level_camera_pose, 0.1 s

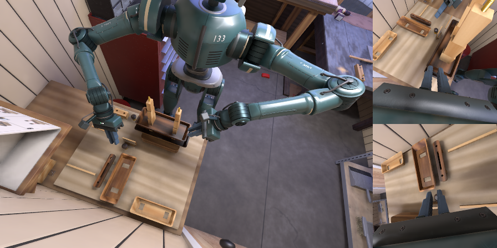R -223 715 242, 15 84 -51, -91 32 27, 13. L 96 614 258, -62 78 -1, 5 5 100, 13. Base. Camera 828, 11 90 43, 99 -12 0
R444679311515584449409532527013 L524654314438578499505505600013 B500500500

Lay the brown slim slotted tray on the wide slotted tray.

R445685303507583445407526528013 L524654306436577498492496600019
